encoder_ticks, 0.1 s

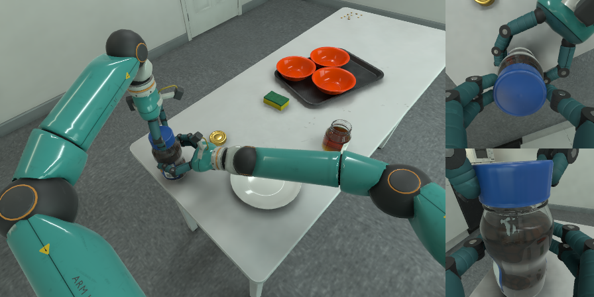R joints 128 7 -96 51 71 4 122, 603 382 86, 31 93 -21, 95 -32 0, 69, tips 0 -45 145, 12 41 146, -12 39 146. L joints 137 80 -87 69 -76 102 -146, 603 386 160, 0 1 -100, -97 -25 0, 56, tips 0 38 145, 12 -35 146, -12 -36 146. Torso joints 268. Camera 178 176 611, 64 8 -77, 3 -100 -9
3507,2127,950,2623,2856,2098,3435,69,0,-45,145,12,41,146,-12,39,146,3607,2958,1058,2836,1184,3207,388,56,0,38,145,12,-35,146,-12,-36,146,268

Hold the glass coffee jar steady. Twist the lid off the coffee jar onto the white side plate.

3507,2127,951,2624,2856,2098,3435,54,0,-10,137,12,12,140,-12,10,140,3608,2958,1057,2835,1184,3208,413,41,0,3,134,12,-8,139,-12,-8,140,268
